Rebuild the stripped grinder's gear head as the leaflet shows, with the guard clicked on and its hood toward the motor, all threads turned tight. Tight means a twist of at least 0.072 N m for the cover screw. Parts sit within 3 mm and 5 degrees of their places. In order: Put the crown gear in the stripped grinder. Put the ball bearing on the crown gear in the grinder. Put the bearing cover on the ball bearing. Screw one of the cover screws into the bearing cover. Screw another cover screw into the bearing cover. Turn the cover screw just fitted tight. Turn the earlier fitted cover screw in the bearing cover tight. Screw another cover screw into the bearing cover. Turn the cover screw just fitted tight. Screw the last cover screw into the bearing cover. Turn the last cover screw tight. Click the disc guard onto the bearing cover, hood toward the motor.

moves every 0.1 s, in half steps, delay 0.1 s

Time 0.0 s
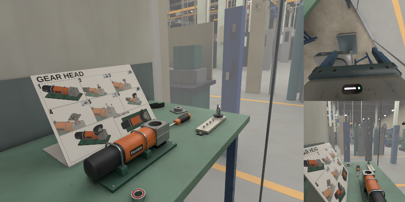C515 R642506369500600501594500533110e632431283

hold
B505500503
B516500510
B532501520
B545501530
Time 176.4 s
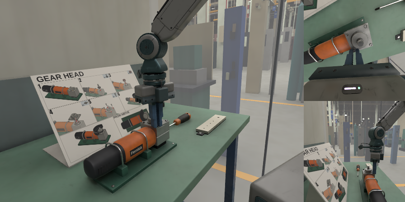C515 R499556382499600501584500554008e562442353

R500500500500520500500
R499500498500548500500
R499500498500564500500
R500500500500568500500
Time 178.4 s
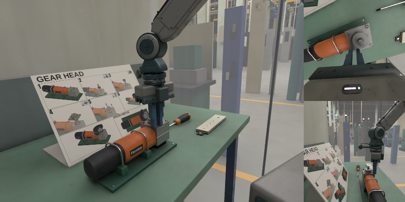C515 R499555382500600500583500556012e562442353

R500500500
hold
hold
R500500500500500500488
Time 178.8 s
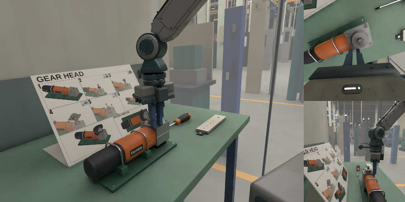C515 R499556382500600500585500553012e561442353

hold
hold
hold
R500500500500508500500
R500500500500524500500
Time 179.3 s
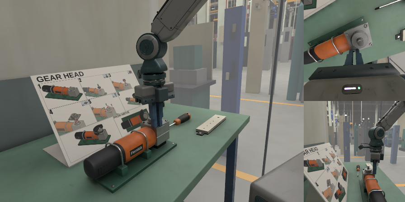C515 R499556382500600501585500553008e561442353

R498500501500536500500
R498500501500540500500
R498500501500540500500
R498500501500540500500
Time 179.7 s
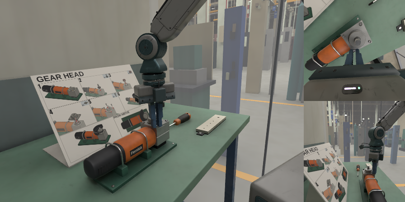C515 R498556382500600500594500533008e560442352

R498500501500540500500
R498500501501540502500
R498500501501540502500
R498500501500540500500
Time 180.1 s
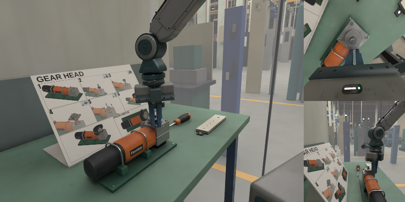C515 R498556382500600500600500505008e559443350

R498500501500532500500
hold
hold
hold
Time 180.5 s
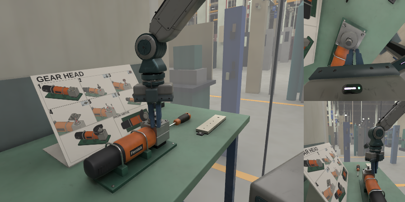C515 R498556382500600500599500483008e559443349

R500500500500500500510
R501500502500496500504
R503500501500474500500
R506500499500452500500
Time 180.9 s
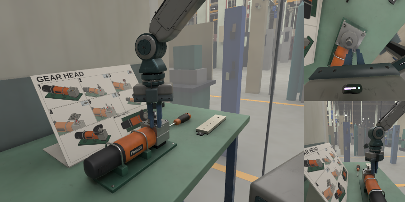C515 R498556382500600500599500486012e559443349

R518500496500462500500
R528502499
R526502510
R518502520
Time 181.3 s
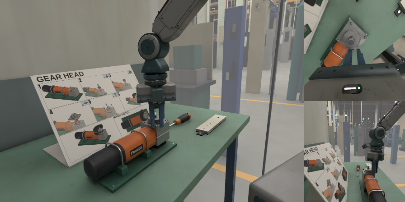C515 R499556382498600501600502508015e561442350

R492500517
R469498503
R468498483
R483498472
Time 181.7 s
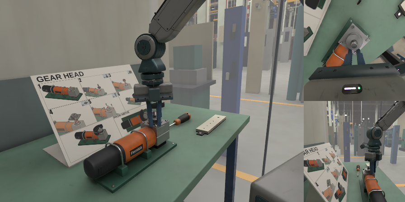C515 R497556384501600500600499507015e559443351

R510500478
R533502492500498504500
R533502514
R519502527
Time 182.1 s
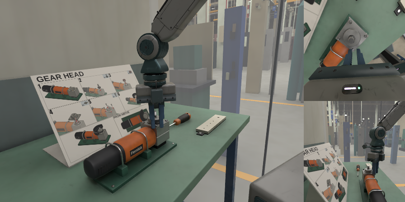C515 R499556381499600501600501509015e561442350

R492498521
R468498506500504496500
R467498486
R483498472
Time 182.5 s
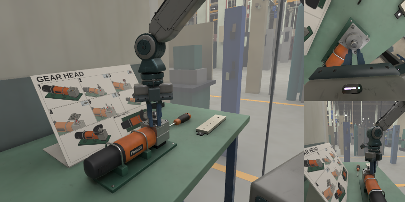C515 R497556384501600500600499507015e559443351

R509500476
R533504492
R533504516
R519502527
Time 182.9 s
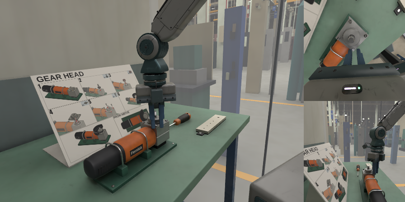C515 R499556381499600501600501508015e561442349

R491500524
R468498508
R467496486
R483498472
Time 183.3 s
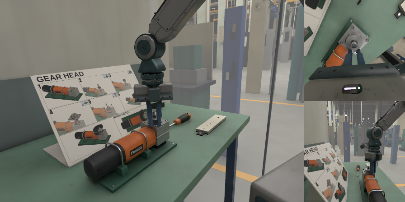C515 R497556384501600500600499507015e559443351

R509500476
R533502492
R533502514
R519502527
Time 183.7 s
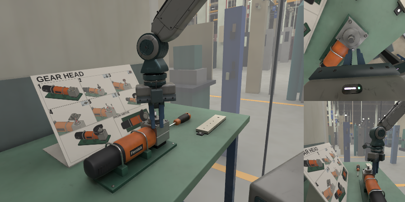C515 R499556381499600501600501508015e561442349

R491500524
R468498508
R468496488
R477496478
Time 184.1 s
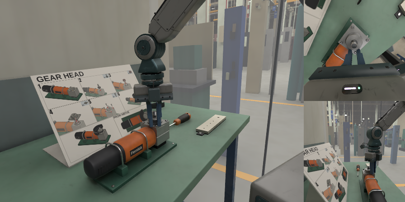C515 R497556384501600500600499507015e559443351

R479496477
R478498481
R477498488500498504507
R478498490
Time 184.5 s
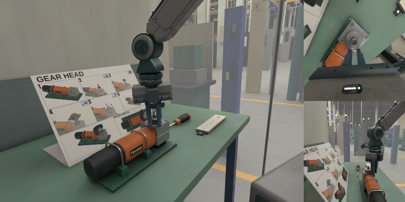C515 R497556381503600501600497506015e558444350

hold
hold
R477498493
R477498493
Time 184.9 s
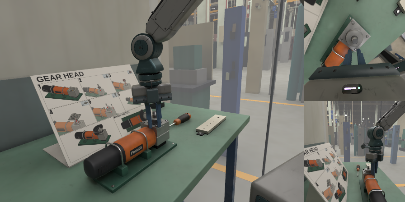C515 R497556381503600501600497507016e557444350

R478498495
hold
R487500495
R502500499
R507500501499492507500
R506500504499478503500
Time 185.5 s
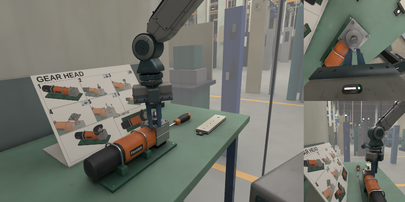C515 R497556381502600501600498508013e559443350

R504500505500454500500
R504502505500428500500
R504500505498432501500
R503498503498462501500
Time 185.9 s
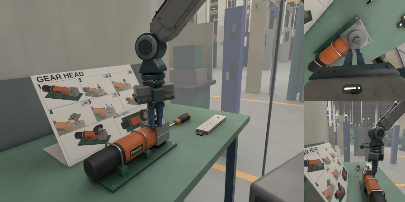C515 R498556382500600501592500539012e561442352

hold
hold
R500500500502500499488
hold
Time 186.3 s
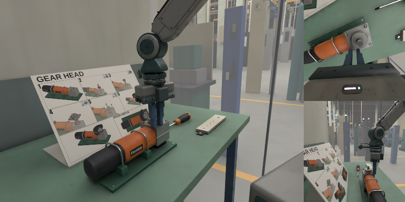C515 R499556382500600500584500554012e562442353

R502500499
hold
R499500498500516500500
R499500498500542500500
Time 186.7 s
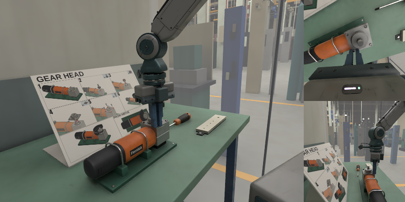C515 R499556382500600501584500554008e561442353

R499500498500562500500
R499500498500568500500
R499500498500568500500
R498500501500568500500
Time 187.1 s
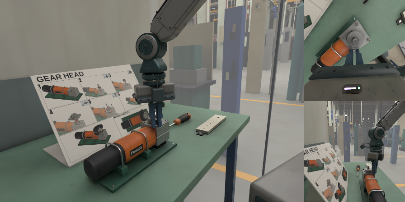C515 R498556382500600501598500518008e560442351

R500500500500554500510
R500500500500528500504
hold
hold
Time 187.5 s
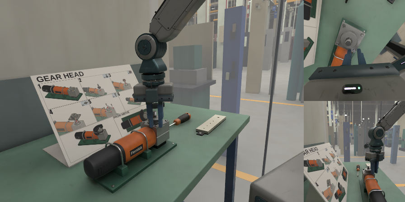C515 R498556382500600501598500481016e559443348

R500500500500474500500
R502500499500430500500
R504500500498398501500
R505500502498388501500
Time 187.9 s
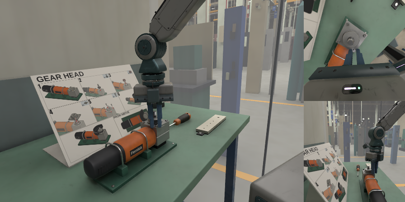C515 R498556382500600501600500503012e559442350

R503500503500412500500
R500500500500456500500
R500500500500488500500
hold
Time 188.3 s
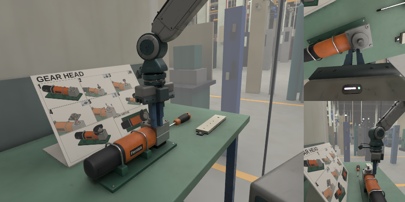C515 R499556382500600500581500559012e562442353

hold
R500498500500504500500
R499498498500508500500
R499500498500510500500
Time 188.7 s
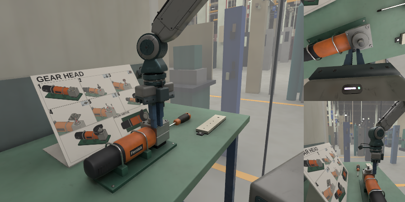C515 R499556382500600500581500559012e562442353

R500500500500510500500
hold
hold
hold
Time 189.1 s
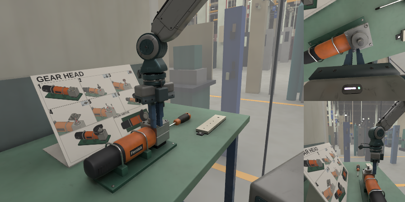C515 R499556382500600500584500554012e562442353

R502500499500500500488
hold
hold
hold
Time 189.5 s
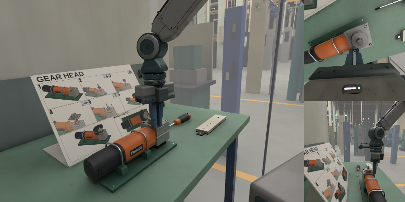C515 R499556382499600500584500553007e562442353

R500500500499510498500
R500500500499524498500
R500500500500536500500
R499500498502540499500
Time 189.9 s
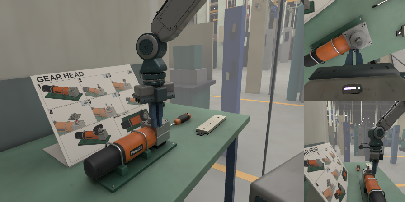C515 R499556382500600500590500544007e561442353

R500500500500540500500
R500500500500540500500
R500500500500540500500
R500500500500540500500
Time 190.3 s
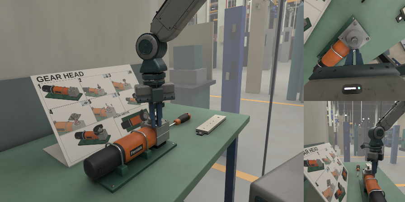C515 R498556382500600500599500516007e560442351

R500500500500540500500
R500500500502540499500
R500500500502532499500
R502500499498484501500
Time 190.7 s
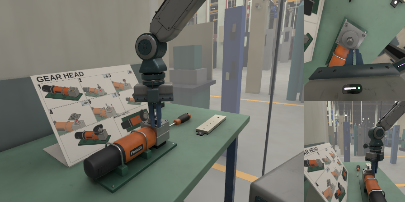C515 R498556382500600501599500487007e559442349

hold
hold
hold
hold
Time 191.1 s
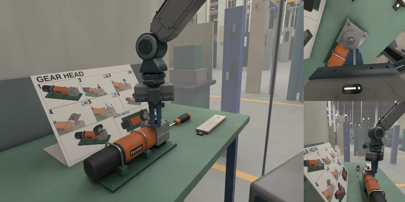C515 R498556382499600500600501497007e560442350

R501500502501514497500
R501500502501530497500
R501500502502536499500
R500500500500486500500
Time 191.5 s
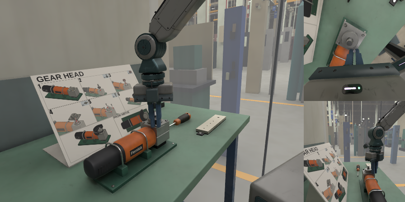C515 R498556382500600500599500484007e559443349

hold
hold
hold
hold
R502500499498500501510
